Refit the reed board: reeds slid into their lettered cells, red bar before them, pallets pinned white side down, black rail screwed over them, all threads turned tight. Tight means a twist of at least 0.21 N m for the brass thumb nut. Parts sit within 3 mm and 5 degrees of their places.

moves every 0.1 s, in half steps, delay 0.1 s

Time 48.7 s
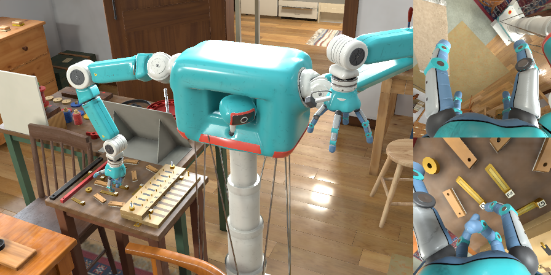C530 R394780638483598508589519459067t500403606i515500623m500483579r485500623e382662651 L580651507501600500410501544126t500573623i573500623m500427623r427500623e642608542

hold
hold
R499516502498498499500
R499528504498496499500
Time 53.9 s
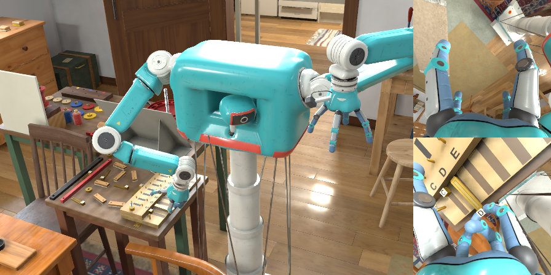C530 R456781602469594515584534459067t500403606i511500623m500483579r489500623e407700598 L580651507501600500410501544126t500573623i573500623m500427623r427500623e642608542

R485506507
R477502511
R469502516
R458502521
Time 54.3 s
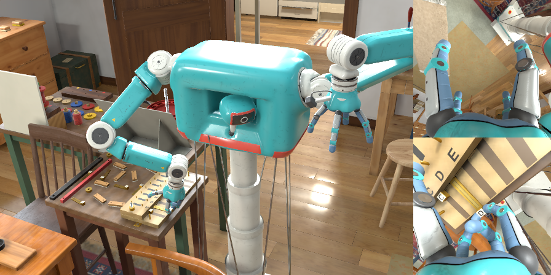C530 R454783603478597511587524458067t500403606i511500623m500483579r489500623e402698602 L580651507501600500410501544126t500573623i573500623m500427623r427500623e642608542

R451502525
R453502524
R462502518e477474517
R472502513e483478511
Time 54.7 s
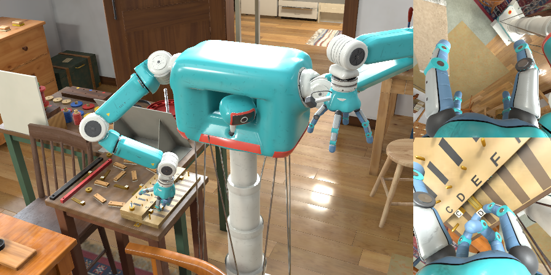C530 R443783608478597511587525458067t500403606i511500623m500483579r489500623e395693608 L580651507501600500410501544126t500573623i573500623m500427623r427500623e642608542

R481502510e488484509
R489502507
hold
hold
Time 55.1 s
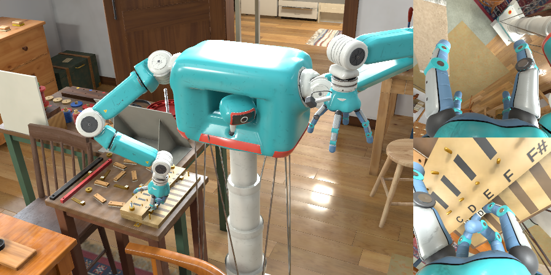C530 R439782610478597511587525458067t500403606i511500623m500483579r489500623e393690610 L580651507501600500410501544126t500573623i573500623m500427623r427500623e642608542

hold
Ri506500500r494500500
Ri508500499r492500499
Rr492500499
Ri505500500r492500500
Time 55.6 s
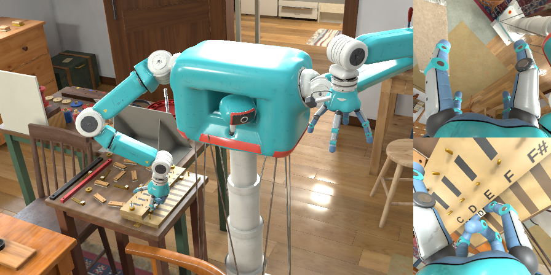C530 R439782610478597511587525458067t500403606i515500622m500483579r485500622e393690610 L580651507501600500410501544126t500573623i573500623m500427623r427500623e642608542

R500502500i500500501r494500502
Ri497500501r497500503
Rr505500501
Ri497500500r508500500
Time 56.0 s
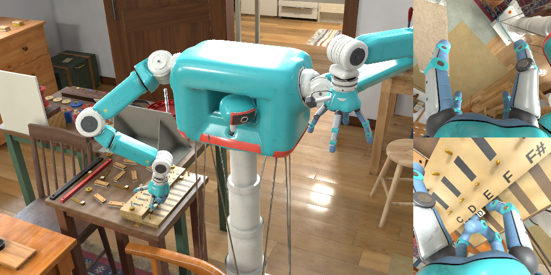C530 R439782610478597511587525458067t500403606i517500623m500483579r483500623e393690610 L580651507501600500410501544126t500573623i573500623m500427623r427500623e642608542

Rr508500500
Rr503500500
Rr499500500
Rr496500500
Rr494500499
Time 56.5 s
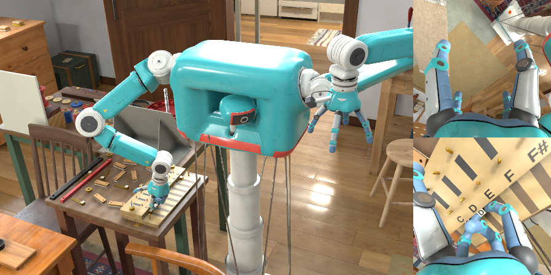C530 R439782610478597511587525458067t500403606i514500623m500483579r487500623e393689610 L580651507501600500410501544126t500573623i573500623m500427623r427500623e642608542

R502500501r495500500
Rr498500500
R503500499r500500501
Rr502500501
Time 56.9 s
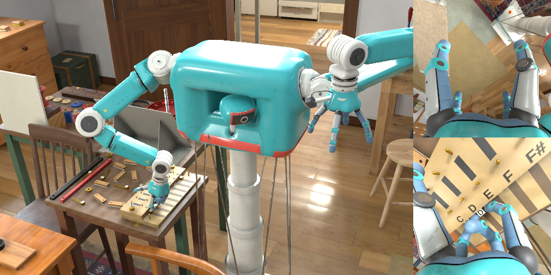C530 R439782610478597511587525458067t500403606i514500623m500483579r483500623e393689610 L580651507501600500410501544126t500573623i573500623m500427623r427500623e642608542

hold
Rr502500500
Ri501500500r501500499
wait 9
R500478500
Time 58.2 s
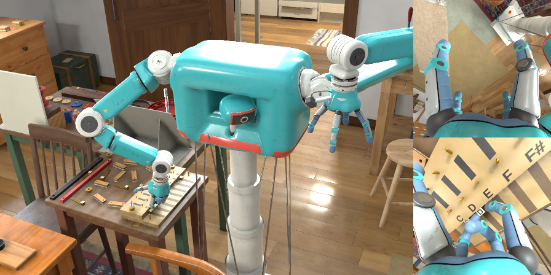C530 R439782610478597511587525458067t500403606i515500623m500483579r485500623e393690610 L580651507501600500410501544126t500573623i573500623m500427623r427500623e642608542

R498452499
R480442502
R457448508499504502500
R426470518501518503500
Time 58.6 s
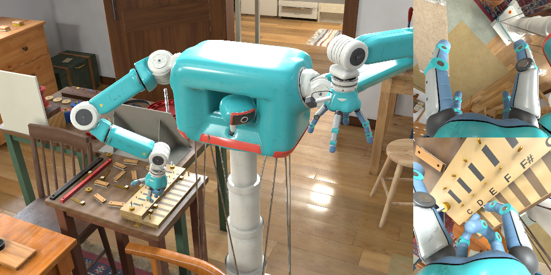C530 R438773610478597511587525458067t500403606i515500623m500483579r485500623e389684611 L580651506501600500410501544126t500573623i573500623m500427623r427500623e642608542

R398492525501534503500
R382502534503548503500e466416577
R383502541503556503500e478422575
R385502550503562503500e487428574
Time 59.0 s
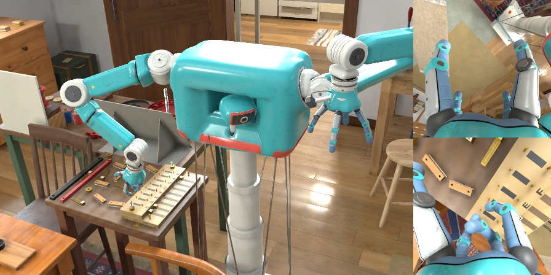C530 R414769617480596518571527435067t500403606i515500623m500483579r485500623e381668624 L580651507501600500410501544126t500573623i573500623m500427623r427500623e642608542

R388502560503562503500
R398504572506560502500
R406504585506560502500
R421502597506560502500
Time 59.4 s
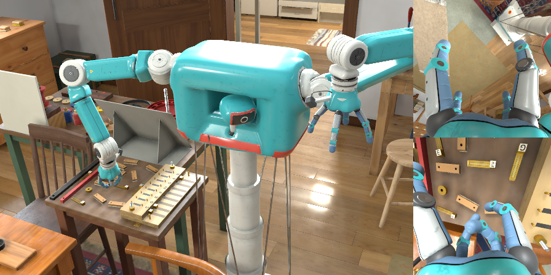C530 R393769629488595528539530413067t500403606i515500623m500483579r485500623e380655639 L580651507501600500410501544126t500573623i573500623m500427623r427500623e642608542

R437502607506560502500
R446502610506558500500
R452508606504552499500
R464528583502536501500
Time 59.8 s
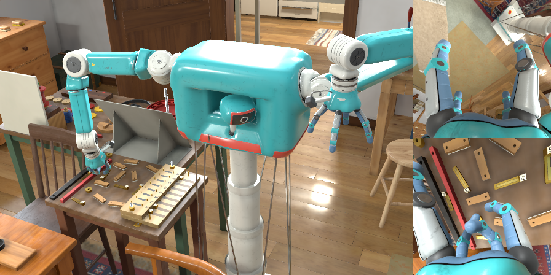C530 R377769654503594534492534406067t500403606i515500623m500483579r485500623e381650650 L580651507501600500410501544126t500573623i573500623m500427623r427500623e642608542

R478550556502520501500
R490556528
R497548509
R499528502500500500500
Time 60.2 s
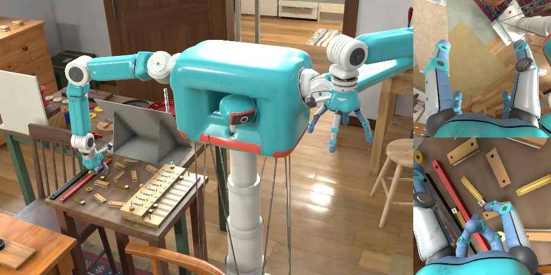C530 R373779665507594535480535409067t500403606i515500623m500483579r485500623e382658651 L580651507501600500410501544126t500573623i573500623m500427623r427500623e642608542

hold
hold
hold
R502514507
R504528514
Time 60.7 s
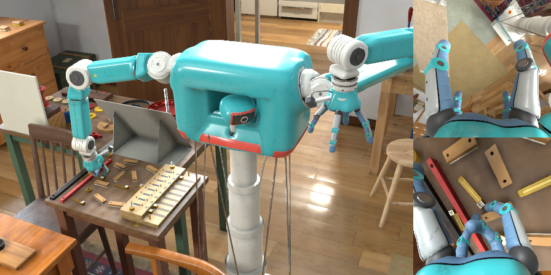C530 R373781665507594534480535409067t500403606i515500623m500483579r485500623e382661650 L580651507501600500410501544126t500573623i573500623m500427623r427500623e642608542

R504532514501500498500
R502528507
R501518503
hold
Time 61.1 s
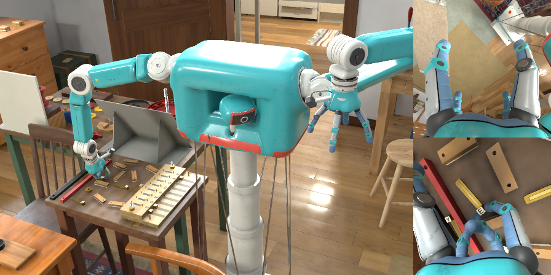C530 R374786667508593535480536409067t500403606i515500623m500483579r485500623e382667649 L580651507501600500410501544126t500573623i573500623m500427623r427500623e642608542

R499502502
hold
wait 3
R497502501
hold
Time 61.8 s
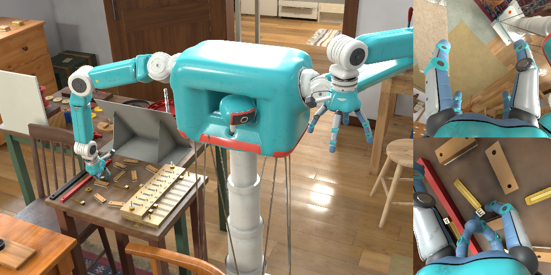C530 R374787667508593535480536409067t500403606i515500623m500483579r485500623e383667649 L580651507501600500410501544126t500573623i573500623m500427623r427500623e642608542

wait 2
Ri487500496r512500496
hold
Ri487500495r512500495
Ri485500493r514500494
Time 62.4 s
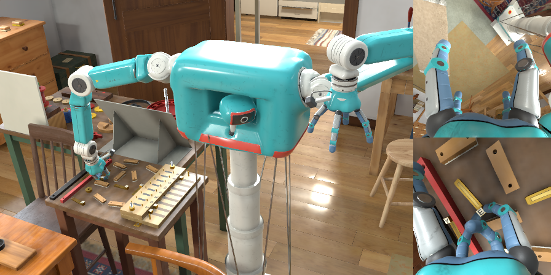C530 R374787668508593535480536409067t500403606i512500623m500483579r488500623e383667649 L580651507501600500410501544126t500573623i573500623m500427623r427500623e642608542

Ri485500492
hold
Rr514500493
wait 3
R500480500
R500452500
R501426496500498500500
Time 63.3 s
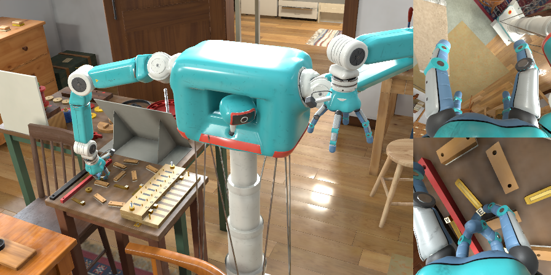C530 R374785667508593535480536409067t500403606i511500623m500483579r489500623e382665650 L580651507501600500410501544126t500573623i573500623m500427623r427500623e642608542

R508414488500496500500
R523434466503490499500
R537462443504482499500
R553484421506470500500
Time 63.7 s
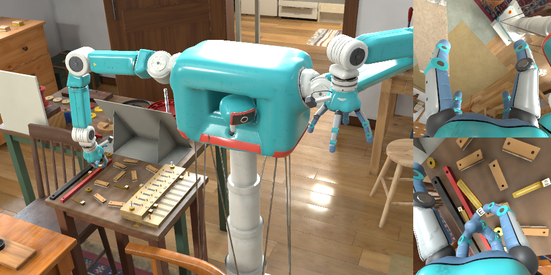C530 R376769664507593536484536408067t500403606i511500623m500483579r489500623e382649655 L580651507501600500410501544126t500573623i573500623m500427623r427500623e642608542

R565496406509458499500
R576502400509452499500
R579504403508452501500e487538428
R583504409508454503500
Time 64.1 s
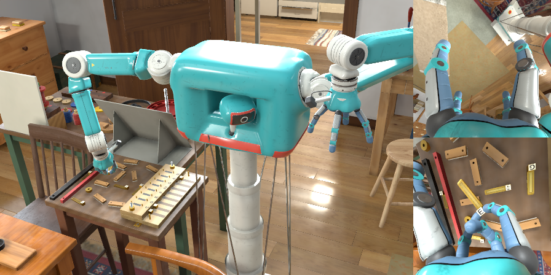C530 R390766645496591541510542410067t500403606i511500623m500483579r489500623e381652647 L580651507501600500410501544126t500573623i573500623m500427623r427500623e642608542

R590502415508454503500
R598502422508452503500
R604504429509452503500
R609504439509452505500e539580378
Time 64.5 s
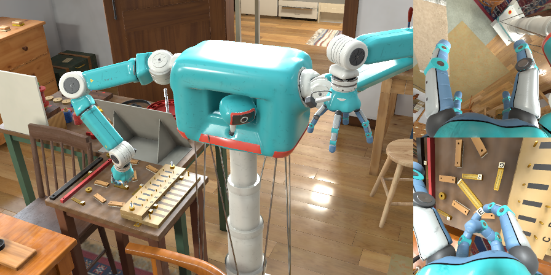C530 R406766628481589542536546419067t500403606i511500623m500483579r489500623e381665627 L580651507501600500410501544126t500573623i573500623m500427623r427500623e642608542

R615502452506452506500e557584380
R620502466506452506500e579588386
R623502476506454506500
R619502481504458506500
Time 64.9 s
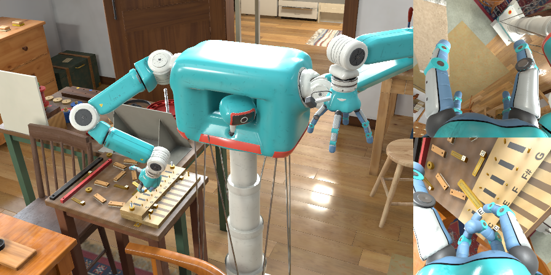C530 R433766615461585536562553443067t500403606i511500623m500483579r489500623e393684602 L580651506501600500410501544126t500573623i573500623m500427623r427500623e642608542

R610508482502464505500
R588530487503476503500
R558550491502488501500
R529554496
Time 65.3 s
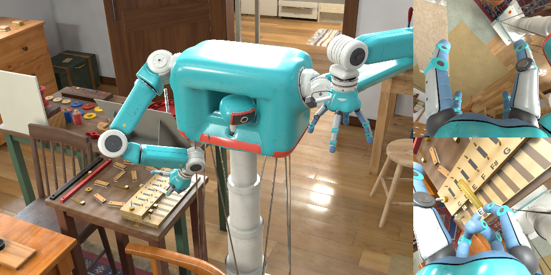C530 R454768611450582527572557461067t500403606i511500623m500483579r489500623e416701588 L580651506501600500410501544126t500573623i573500623m500427623r427500623e642608542

R511546500500498500500
R502528501
hold
hold
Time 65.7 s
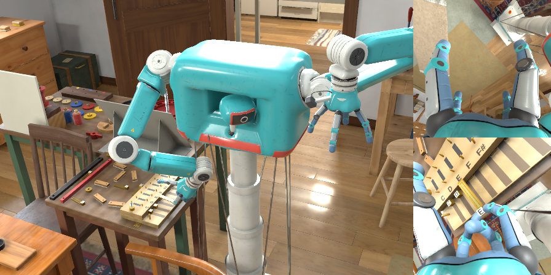C530 R459778610448582525573558464067t500403606i511500623m500483579r489500623e422706588 L580651507501600500410501544126t500573623i573500623m500427623r427500623e642608542

hold
R497510501495500490500
R497518501490500481500
R496522501490500480500
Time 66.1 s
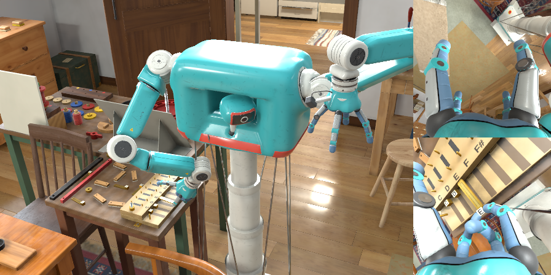C530 R459779610452585523576553463067t500403606i511500623m500483579r489500623e421705589 L580651507501600500410501544126t500573623i573500623m500427623r427500623e642608542

R496520501492500480500
R492512504494500487500
R487506508
R477502511
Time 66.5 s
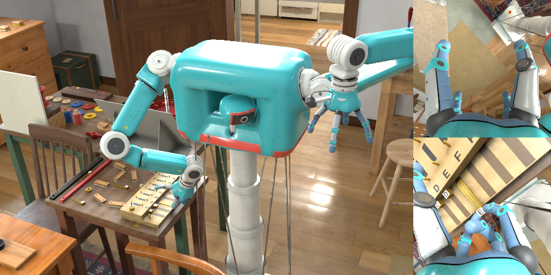C530 R458782610462591519582542460067t500403606i511500623m500483579r489500623e415703592 L580651507501600500410501544126t500573623i573500623m500427623r427500623e642608542

R467502516
R458504521e469480508
R456504523
R458504521
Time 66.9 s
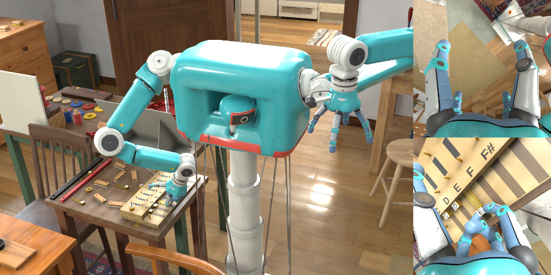C530 R451782614462591518582542460067t500403606i511500623m500483579r489500623e410701594 L580651507501600500410501544126t500573623i573500623m500427623r427500623e642608542

R464502519
R471502515
R480502510
R490502505
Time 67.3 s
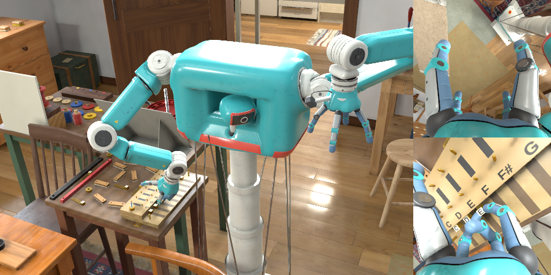C530 R444782617462591518582542460067t500403606i511500623m500483579r489500623e404697598 L580651507501600500410501544126t500573623i573500623m500427623r427500623e642608542

hold
hold
Ri506500500r494500500
Ri508500499r492500499
Ri508500499r492500499
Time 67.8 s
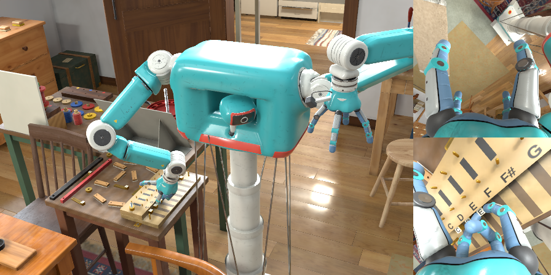C530 R443782618462591518582542460067t500403606i512500623m500483579r488500623e403696598 L580651507501600500410501544126t500573623i573500623m500427623r427500623e642608542

Ri505500500r494500500
Ri499500501r497500502
Ri497500501r502500502
Rr507500500
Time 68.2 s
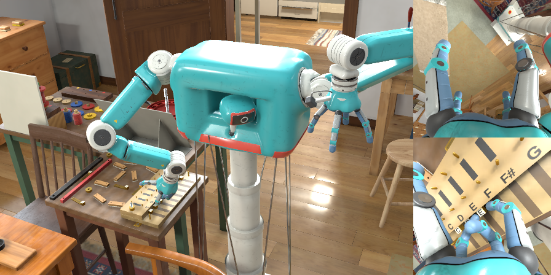C530 R443782618462591518582542460067t500403606i518500623m500483579r483500622e403696598 L580651507501600500410501544126t500573623i573500623m500427623r427500623e642608542

Ri497500500r508500500
Rr505500500
Ri499500500r500500501
Rr496500500
Rr494500499
